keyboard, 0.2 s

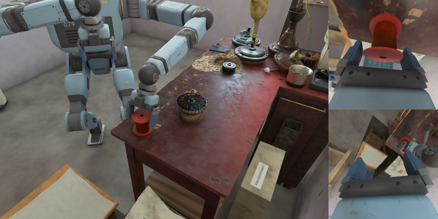R -233 340 711, 0 100 0, 98 0 19, 94. L -92 559 620, -19 91 -36, 89 1 -46, 94. Camera 624, 0 64 77, 100 0 0

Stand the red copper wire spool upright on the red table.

L> a1 f3 s1
